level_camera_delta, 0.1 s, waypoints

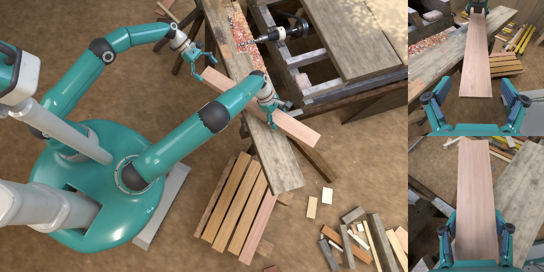R 311 1026 397, 52 77 -37, -59 0 -81, 67. L 18 999 612, 67 55 -50, -59 -1 -81, 96. Camera 1765, 0 95 30, 100 0 0

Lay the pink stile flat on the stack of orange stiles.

R499498500500500500490 L505520495500500499500
